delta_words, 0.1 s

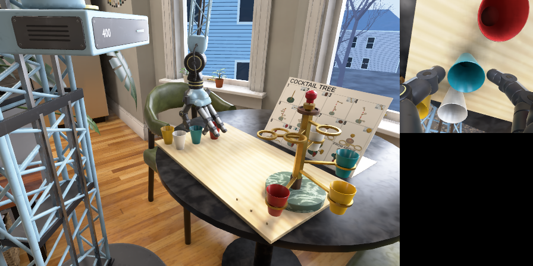R -18 431 1015, 0 100 -1, 80 -1 -60, 66, tips 0 -46 176, 30 122 159, 0 43 178, -30 125 157. Base. Camera 513, 0 41 91, 100 1 0

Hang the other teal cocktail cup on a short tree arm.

R left 1 up 1 away 3 tipaway 0 close 7t500505500i500504496m500495500r500500500 B500500500
